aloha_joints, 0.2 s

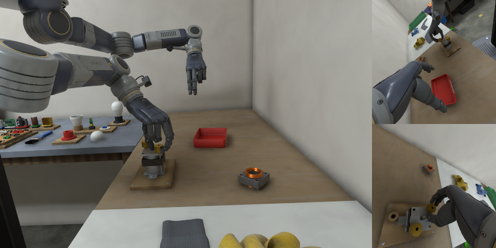R joints -25 65 -84 69 28 -96 104, 415 177 99, 0 -1 -100, 98 -21 1, 27, tips 15 26 124, 24 68 125, 6 67 125, -10 40 66, -21 39 60. L joints 76 81 -77 48 110 -101 -100, 418 525 207, 0 0 -100, -27 96 0, 96, tips 15 12 123, 24 -105 124, 6 -106 125, -10 -40 66, -21 -39 60. Torso joints 628. Base. Camera 692 -389 326, -31 91 -26, 95 30 -6
[1.333, 1.405, -1.340, 0.832, 1.929, -1.762, -1.741, 1.00, 0.015, 0.012, 0.123, 0.024, -0.105, 0.124, 0.006, -0.106, 0.125, -0.010, -0.040, 0.066, -0.021, -0.039, 0.060, -0.437, 1.126, -1.463, 1.204, 0.488, -1.684, 1.823, 0.28, 0.015, 0.026, 0.124, 0.024, 0.068, 0.125, 0.006, 0.067, 0.125, -0.010, 0.040, 0.066, -0.021, 0.039, 0.060, 0.628, 0.000, 0.000, 0.000]

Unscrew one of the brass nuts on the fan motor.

[1.333, 1.405, -1.340, 0.832, 1.928, -1.762, -1.741, 1.00, 0.015, 0.012, 0.123, 0.023, -0.106, 0.124, 0.006, -0.106, 0.125, -0.010, -0.041, 0.066, -0.021, -0.039, 0.061, -0.437, 1.126, -1.463, 1.204, 0.488, -1.684, 1.823, 0.20, 0.015, 0.030, 0.124, 0.023, 0.064, 0.125, 0.006, 0.063, 0.125, -0.010, 0.040, 0.066, -0.021, 0.039, 0.059, 0.628, 0.000, 0.000, 0.000]
